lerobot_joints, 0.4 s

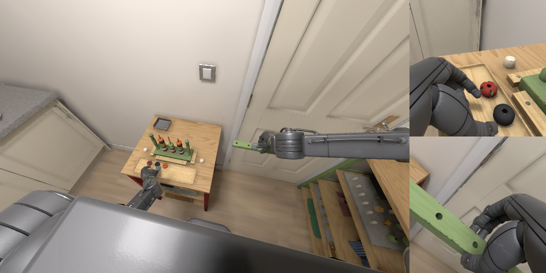R joints 103 46 -128 129 37 -64 103, 459 -153 1097, 0 0 -100, 100 -2 0, 23, tips 12 21 104, 20 57 105, 5 57 105, -8 36 47, -18 35 43. L joints -23 20 -9 94 -47 -52 150, 367 368 845, 68 0 -73, 0 -100 -1, 22, tips 13 -15 105, 12 -63 105, 5 -36 62, -9 -33 56, -18 -33 50. Torso joints 921. Base. Head 12 54. Camera 124 15 1581, 57 12 -81, 21 -98 0
{"right_j1.pos": 102.9, "right_j2.pos": 45.8, "right_j3.pos": -127.8, "right_j4.pos": 128.6, "right_j5.pos": 37.0, "right_j6.pos": -64.4, "right_j7.pos": 103.0, "right_grip.pos": 29, "right_thumb_x.pos": 12.1, "right_thumb_y.pos": 21.4, "right_thumb_z.pos": 104.0, "right_index_x.pos": 20.0, "right_index_y.pos": 57.0, "right_index_z.pos": 104.9, "right_middle_x.pos": 5.3, "right_middle_y.pos": 57.5, "right_middle_z.pos": 105.1, "right_ring_x.pos": -8.2, "right_ring_y.pos": 36.3, "right_ring_z.pos": 46.8, "right_little_x.pos": -18.2, "right_little_y.pos": 35.0, "right_little_z.pos": 42.5, "left_j1.pos": -23.4, "left_j2.pos": 19.9, "left_j3.pos": -9.0, "left_j4.pos": 93.7, "left_j5.pos": -46.7, "left_j6.pos": -51.9, "left_j7.pos": 149.7, "left_grip.pos": 28, "left_thumb_x.pos": 12.5, "left_thumb_y.pos": -15.0, "left_thumb_z.pos": 104.5, "left_index_x.pos": 12.2, "left_index_y.pos": -63.4, "left_index_z.pos": 105.5, "left_middle_x.pos": 5.3, "left_middle_y.pos": -36.2, "left_middle_z.pos": 62.2, "left_ring_x.pos": -8.6, "left_ring_y.pos": -33.3, "left_ring_z.pos": 55.6, "left_little_x.pos": -18.2, "left_little_y.pos": -32.8, "left_little_z.pos": 50.2, "t1.pos": 920.6, "forward.pos": 0.0, "left.pos": 0.0, "turn_left.pos": 0.0, "pan.pos": 12.0, "tilt.pos": 54.1}

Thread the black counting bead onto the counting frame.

{"right_j1.pos": 102.9, "right_j2.pos": 45.8, "right_j3.pos": -127.8, "right_j4.pos": 128.6, "right_j5.pos": 37.0, "right_j6.pos": -64.4, "right_j7.pos": 102.9, "right_grip.pos": 10, "right_thumb_x.pos": 13.5, "right_thumb_y.pos": 36.4, "right_thumb_z.pos": 100.0, "right_index_x.pos": 18.4, "right_index_y.pos": 49.2, "right_index_z.pos": 102.9, "right_middle_x.pos": 5.3, "right_middle_y.pos": 50.5, "right_middle_z.pos": 102.7, "right_ring_x.pos": -8.3, "right_ring_y.pos": 36.5, "right_ring_z.pos": 46.6, "right_little_x.pos": -17.9, "right_little_y.pos": 35.0, "right_little_z.pos": 42.6, "left_j1.pos": -20.5, "left_j2.pos": 18.9, "left_j3.pos": -9.6, "left_j4.pos": 89.9, "left_j5.pos": -47.3, "left_j6.pos": -51.0, "left_j7.pos": 150.1, "left_grip.pos": 28, "left_thumb_x.pos": 12.7, "left_thumb_y.pos": -15.1, "left_thumb_z.pos": 104.5, "left_index_x.pos": 12.2, "left_index_y.pos": -63.2, "left_index_z.pos": 105.4, "left_middle_x.pos": 5.3, "left_middle_y.pos": -36.3, "left_middle_z.pos": 62.4, "left_ring_x.pos": -8.7, "left_ring_y.pos": -33.3, "left_ring_z.pos": 54.9, "left_little_x.pos": -17.9, "left_little_y.pos": -32.9, "left_little_z.pos": 50.3, "t1.pos": 920.5, "forward.pos": 0.0, "left.pos": -0.1, "turn_left.pos": 0.0, "pan.pos": 12.0, "tilt.pos": 54.1}
